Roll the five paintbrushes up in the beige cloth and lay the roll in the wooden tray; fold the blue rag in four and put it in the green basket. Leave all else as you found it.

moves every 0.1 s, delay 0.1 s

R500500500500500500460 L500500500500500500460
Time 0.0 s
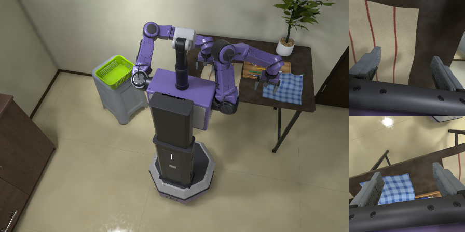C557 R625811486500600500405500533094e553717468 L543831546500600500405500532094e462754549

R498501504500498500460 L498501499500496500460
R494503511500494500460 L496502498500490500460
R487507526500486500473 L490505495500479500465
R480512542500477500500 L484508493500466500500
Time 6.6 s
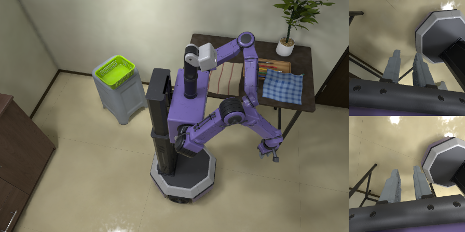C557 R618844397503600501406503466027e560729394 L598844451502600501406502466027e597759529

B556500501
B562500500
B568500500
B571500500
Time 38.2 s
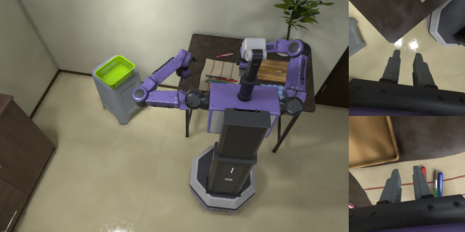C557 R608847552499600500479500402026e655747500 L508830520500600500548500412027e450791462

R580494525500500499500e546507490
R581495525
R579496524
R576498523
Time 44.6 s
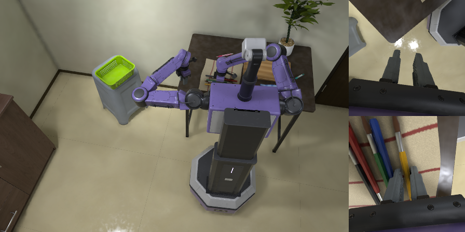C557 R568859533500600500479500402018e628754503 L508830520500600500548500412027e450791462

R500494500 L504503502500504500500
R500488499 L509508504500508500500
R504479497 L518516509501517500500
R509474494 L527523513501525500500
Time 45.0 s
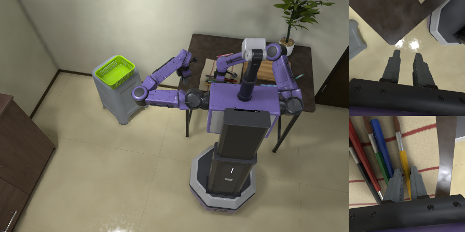C557 R568857533500600500479500402018e629753503 L509831521500600500544500410027e450790463

R519476489501500500500 L533528517501531500500
R528483483501500500509 L537530519501534500500
R536490478 L538531519501535500500
R540494475e530477488 L537530518502534499500
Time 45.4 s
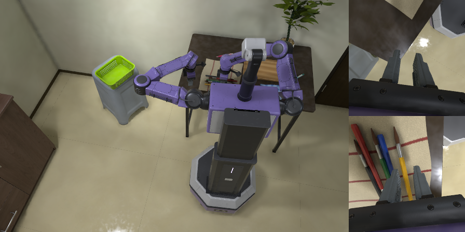C557 R574850529500600501479501402027e634746500 L519840526499600501512501401027e452779474

R541496474500499500500e530480488 L530525514501528499500
R539498475501499499500e528482487 L522518510501520499500
R531498480e521485489 L513510506501512499500
R522499485e515490491
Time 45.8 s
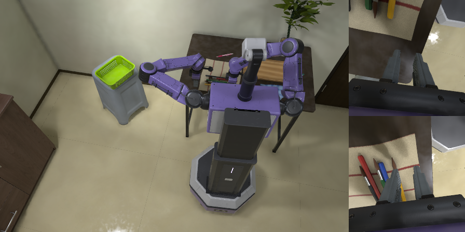C557 R586849521500600502479502402027e643738495 L529848530499600501483501401027e459770487

R513499492e508494495
R506500496
hold
hold
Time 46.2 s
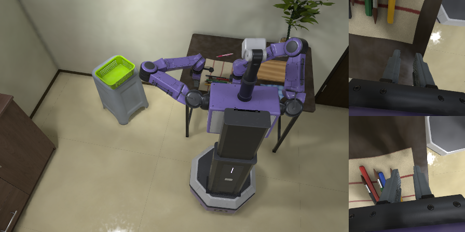C557 R591848518501600502479502402027e647736493 L530848531500600502480502402027e460769489

hold
R503504499 L503503499
R506508497 L507506499
R511517495 L513511498
R513523494 L518515497
R512527495 L519519496
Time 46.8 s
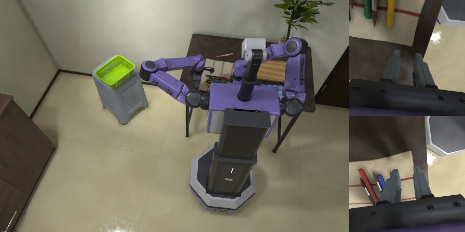C557 R592850517501600502480502402027e646736493 L531850530500600502480502402027e461769490

R508526497 L516522497
R504520498 L510522498
R501513499 L505519499
L502514500
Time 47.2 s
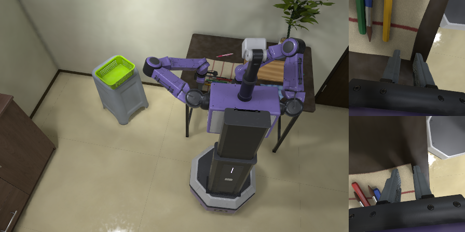C557 R595859516501600502480502402027e644738495 L537856529500600502480502402027e466769497

L501509500
hold
hold
hold
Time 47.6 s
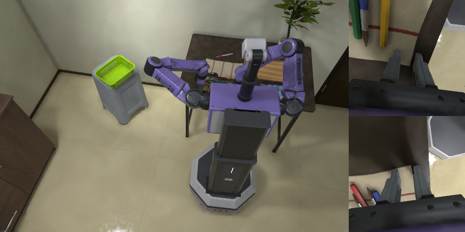C557 R595859516501600503479503402027e643739495 L537859529500600502480502402027e467770498

R500503500499500500473 L500503500499500500473
hold
L500503500499500500500
hold
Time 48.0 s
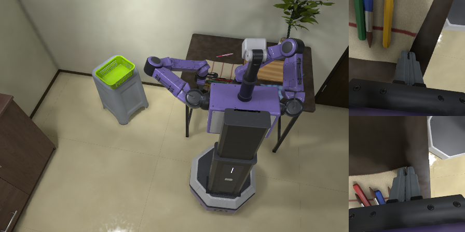C557 R595859516501600502479503402002e643739496 L537859529500600502480502402002e467770498

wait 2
R501498502 L500498502
R502492504 L500492504
R502481510499500500500 L501481510499500500500
R503471516498500501500 L503471517498500501500
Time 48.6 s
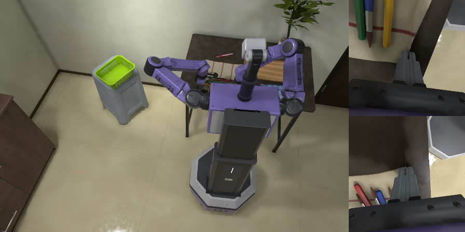C557 R595859516501600502479502402002e644739495 L537859529500600502480502402002e467770498

R505467525495500501500 L505467525495500501500
R507469533492500502500e533512507 L507469533492500502500
R508478540489500502500e529523514 L508478540488500502500
R509486545486500502500 L509486545486500503500
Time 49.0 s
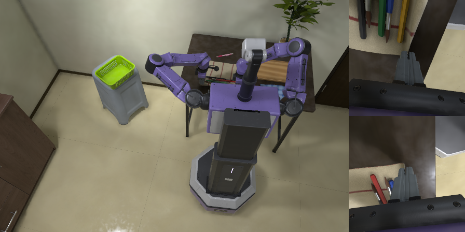C557 R597850522499600498480498402002e652739495 L538850536499600498480498402002e470765500

R509496547484500503500 L509496547484500503500
R510504547482500503500 L509503547483500503500
R510513544482500504500 L509512545483500503500
R509519541482500504500 L509518542483500503500
